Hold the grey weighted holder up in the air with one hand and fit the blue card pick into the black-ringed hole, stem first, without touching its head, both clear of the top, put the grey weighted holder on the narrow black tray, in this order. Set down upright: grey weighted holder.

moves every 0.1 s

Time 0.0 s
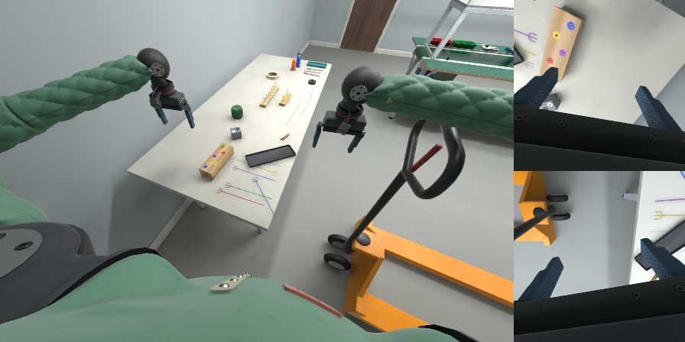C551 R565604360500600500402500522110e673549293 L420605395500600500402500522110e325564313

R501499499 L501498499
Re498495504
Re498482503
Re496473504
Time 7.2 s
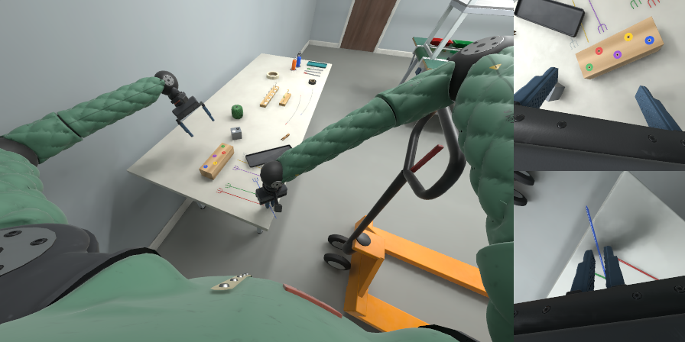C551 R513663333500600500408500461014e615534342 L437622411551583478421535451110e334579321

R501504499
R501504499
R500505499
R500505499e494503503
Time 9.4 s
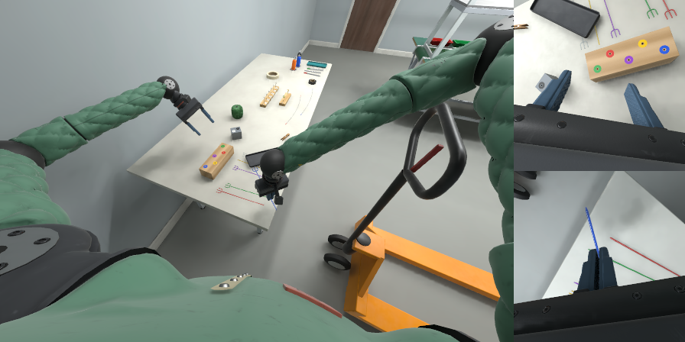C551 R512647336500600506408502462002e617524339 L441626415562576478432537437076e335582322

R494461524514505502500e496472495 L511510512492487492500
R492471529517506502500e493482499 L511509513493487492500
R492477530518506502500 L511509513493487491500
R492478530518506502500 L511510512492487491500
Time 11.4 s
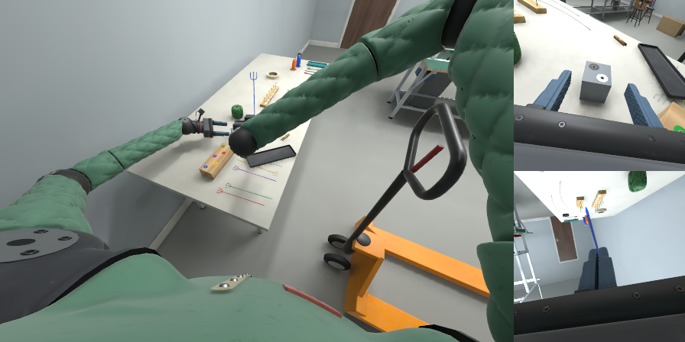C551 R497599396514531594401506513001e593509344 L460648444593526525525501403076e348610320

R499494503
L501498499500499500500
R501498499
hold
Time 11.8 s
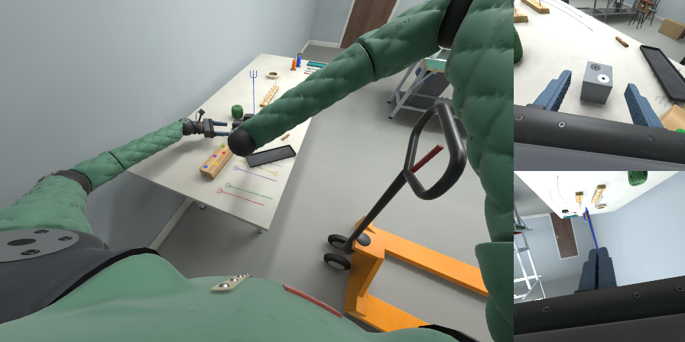C551 R497598396515529595401506514001e592509344 L460648444593526526527500404076e348611320

L501498499
hold
L503500500
L507502500
L514505502
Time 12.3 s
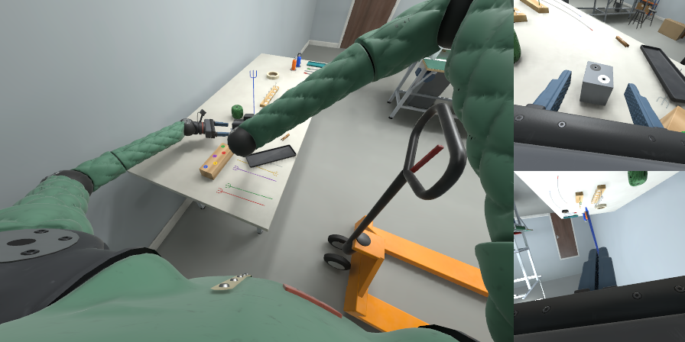C551 R497598396515529595401506514001e592509344 L462650444593526526527500404076e349612320

L521508504500501500500
L525510505
L525510505
L521507504
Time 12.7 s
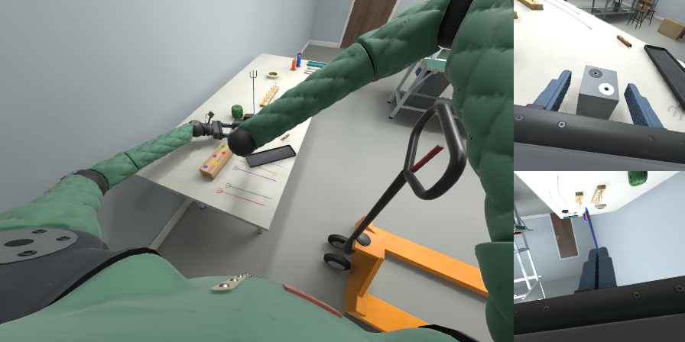C551 R497599396515529594401506514001e591509344 L471654447593526525525500403076e356616324

L516504503
L511502502
hold
hold
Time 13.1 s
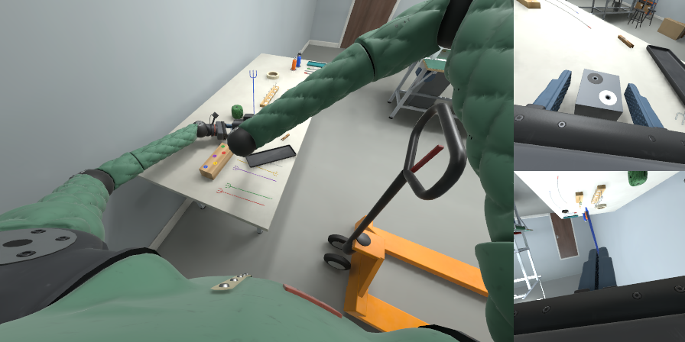C551 R497598396515529595401506514001e591509344 L475656448593526525526500403076e360618327

hold
L500498499500500500460
hold
L501498499
hold
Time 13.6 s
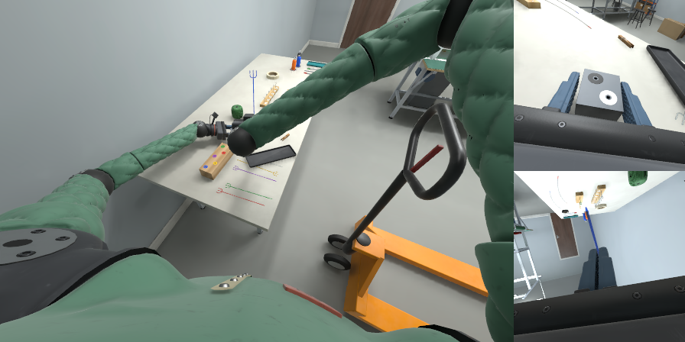C551 R497598396515529595401506514001e591509344 L475656448593526525526500403055e360618327

hold
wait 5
L500497498
L499497498
hold
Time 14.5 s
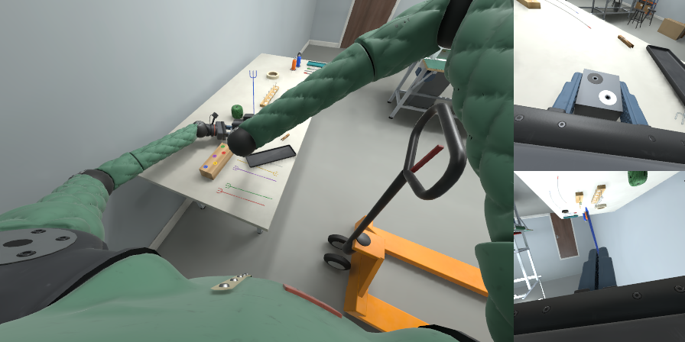C551 R497599396515529595401506514001e591509344 L475656448593526525526500403048e359618326

hold
hold
L501492499
R501498499 L501484498
R501498499501500500500 L502471496500502500500e498489507
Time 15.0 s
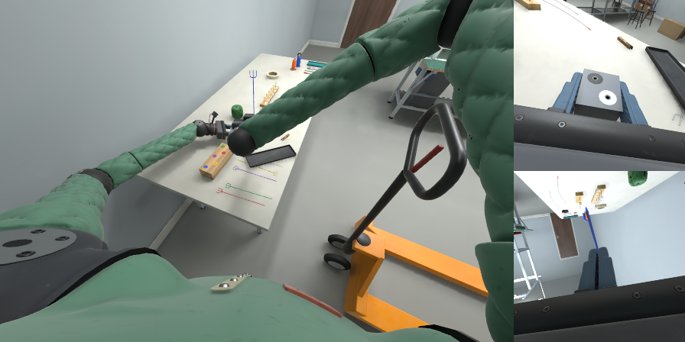C551 R497598396515529595401506514001e591509344 L475653447593526525526500403048e359617326

R501498499 L503463491499505499500e497486509
R501498500 L507465483499510498500
R501497500501500500500 L510476475498515498500
R500497501501501500500 L513484470497518497500
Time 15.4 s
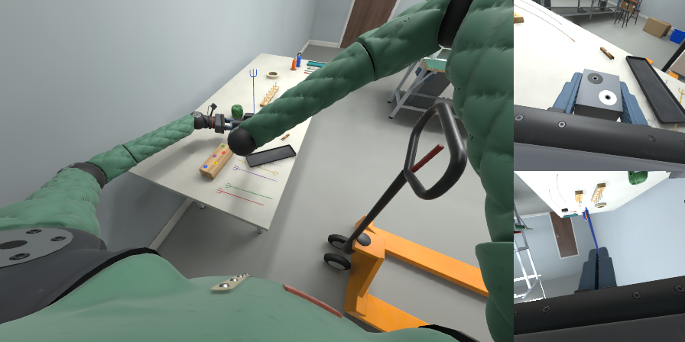C551 R497598397515528595401506514001e591508344 L477641441596525512513498401048e356611328

R500497501502501501500 L513488470497518497500
R500497501 L513489471497518498500
R501497500502500500500 L512488470497519498500
R501498500502501500500 L512488469497519497500
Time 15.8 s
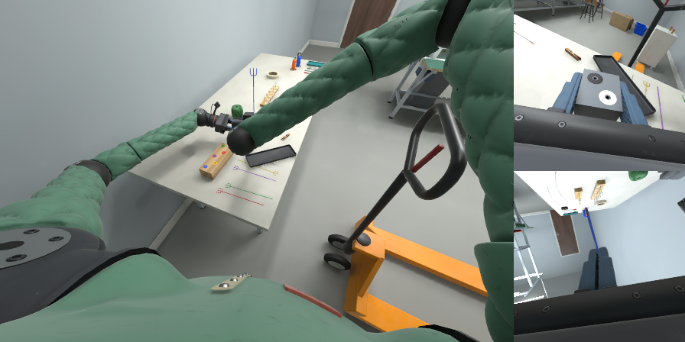C551 R497597398515526595401505515001e591509344 L482637429597521486487493401048e359611331

R500499500502501500500 L512489469497519497500e518503514
R500501500502501500500 L512489470497519497500e519502515
R500504499 L510489471497518498500
R500505498501500500500 L511489470497518498500
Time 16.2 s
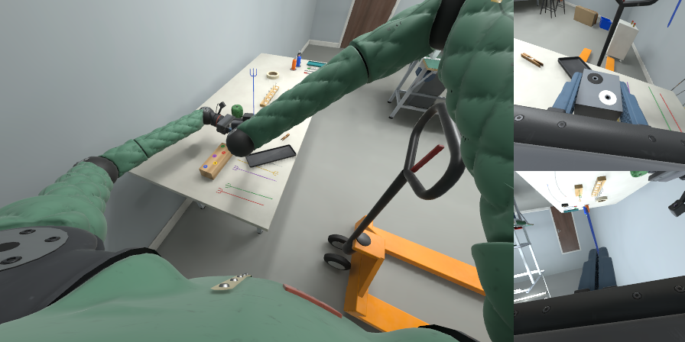C551 R496598398517524596401505516001e589510345 L486633417590517460462490408048e364611335

R501504497 L510488471497518497500
R501503497 L510489470497519497500
R501504497 L510489470497519497500
R501504497 L510488471497519497500
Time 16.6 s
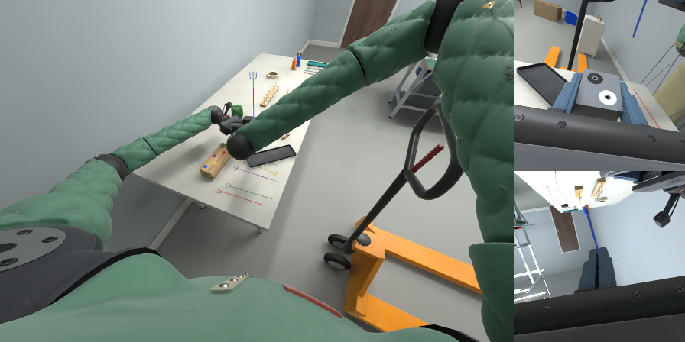C551 R496601398517523596401505516001e588512345 L490629406578511438439488422048e370613339

R501503497 L509489471497519497500
R500502497 L509489472497518498500
R500502497 L509489472497518498500e524503514
R501502498 L508489474497517498500e523502513
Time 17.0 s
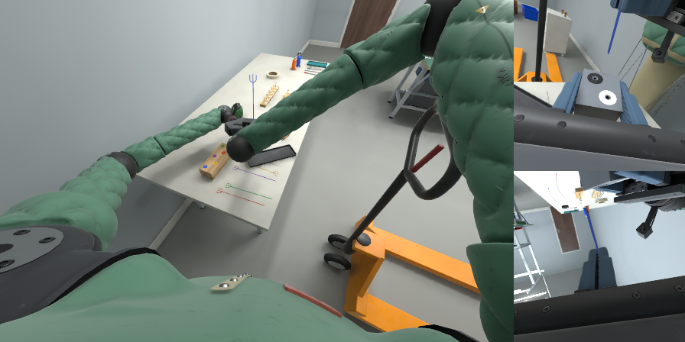C551 R496602397517523596401504516001e587513346 L492626396562507422423487438048e376614343

R501502498 L507491478498514498500e521503511
L505493483498511498500
R500500498 L504495488498507499500
L502496494499504499500
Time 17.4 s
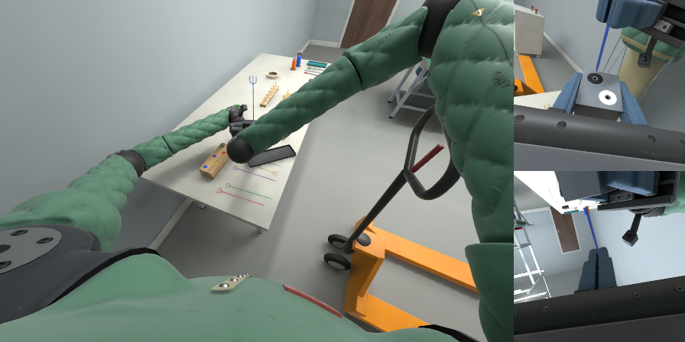C551 R496603397517523596401504516001e587514346 L495623387546502411412487455048e381614346

R501500498
hold
hold
hold
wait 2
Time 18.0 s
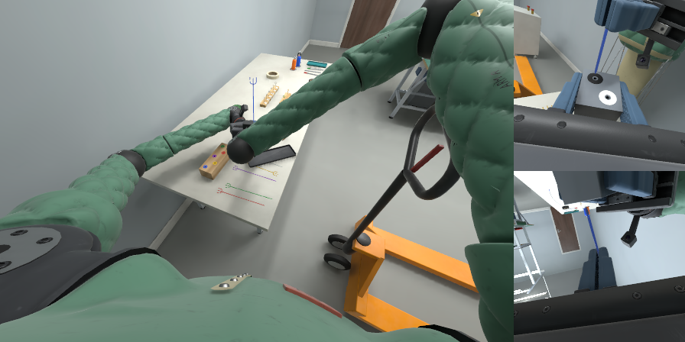C551 R496604397517523596401505516001e587514346 L495623387544502410411488456048e381615346

R500498498 L501498498
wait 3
R500499498
R500501498
R500503497
